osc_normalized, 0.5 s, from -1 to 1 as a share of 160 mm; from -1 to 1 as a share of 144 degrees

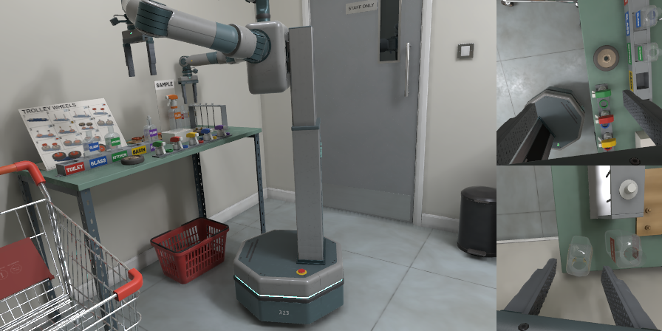R 679 -623 1006, 0 0 -100, 62 79 0, 67. L 510 328 1217, 0 0 -100, 90 -43 0, 128. Base. Camera -223 1755 1222, 21 -94 -26, -98 -20 -8

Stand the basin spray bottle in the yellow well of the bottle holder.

[-0.001, 0.001, -0.315, 0.000, 0.000, 0.000, 0.03, 0.000, 0.000, 0.000, 0.000, 0.000, 0.000, -1.00, 0.000, 0.000, 0.000]
